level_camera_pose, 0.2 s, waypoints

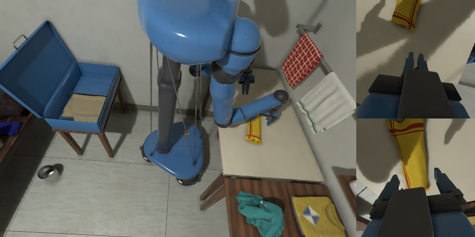R 603 855 628, 0 100 0, 97 0 -24, 94. L 543 831 844, 23 91 -35, -96 26 4, 14. Base. Camera 1215, 8 81 58, 99 -10 0
R651714407500600500597500476094 L636708461523591465404526504014 B500500500

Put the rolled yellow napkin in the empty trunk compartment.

R650714407500600500597500476093
